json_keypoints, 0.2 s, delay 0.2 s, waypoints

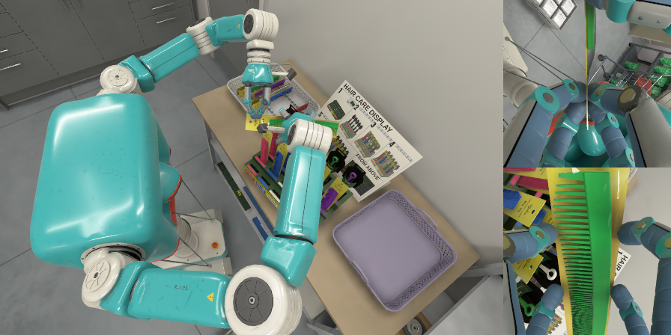R 502 19 439, 21 67 -72, 83 26 49, 64, tips 0 -39 123, 39 0 123, 0 38 122, -38 0 122. L 408 69 453, -18 -68 -71, 56 -66 50, 2, tips 0 7 123, 8 0 124, 0 -8 123, -7 0 124. Base. Camera 276 -353 981, 14 44 -89, 97 -23 4
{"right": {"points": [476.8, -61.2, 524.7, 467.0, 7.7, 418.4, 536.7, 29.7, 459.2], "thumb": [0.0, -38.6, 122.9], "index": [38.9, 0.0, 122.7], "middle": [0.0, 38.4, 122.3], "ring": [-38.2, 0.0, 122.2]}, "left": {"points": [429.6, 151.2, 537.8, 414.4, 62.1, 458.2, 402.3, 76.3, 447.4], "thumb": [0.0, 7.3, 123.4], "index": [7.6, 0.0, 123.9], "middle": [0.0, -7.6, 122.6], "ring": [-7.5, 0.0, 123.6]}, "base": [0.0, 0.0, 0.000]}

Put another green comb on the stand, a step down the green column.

{"right": {"points": [472.2, -80.7, 514.7, 469.4, -9.5, 412.5, 525.1, 8.0, 445.1], "thumb": [0.0, -15.3, 115.2], "index": [7.0, 0.0, 111.0], "middle": [0.0, 6.7, 110.6], "ring": [-6.4, 0.0, 110.7]}, "left": {"points": [434.2, 169.9, 558.6, 422.6, 77.4, 481.1, 403.4, 100.0, 464.5], "thumb": [0.0, 15.4, 122.3], "index": [15.1, 0.0, 122.5], "middle": [0.0, -13.9, 122.3], "ring": [-15.8, 0.0, 122.7]}, "base": [-0.8, 0.0, 0.000]}
